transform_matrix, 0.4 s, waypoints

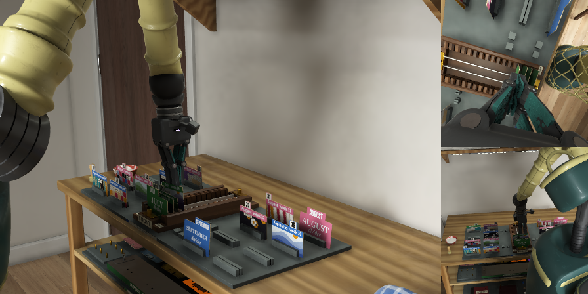R 622 -116 120, -3 -8 -100, -94 35 0, 0. Camera -486 -1029 541, 80 56 -24, 57 -82 -2
matrix: -0.353 -0.935 -0.030 0.622 -0.932 0.354 -0.081 -0.116 0.086 0.000 -0.996 0.120; gripper: 0.000

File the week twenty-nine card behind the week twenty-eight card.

matrix: -0.353 -0.935 -0.006 0.620 -0.935 0.354 -0.006 -0.123 0.008 0.003 -1.000 0.103
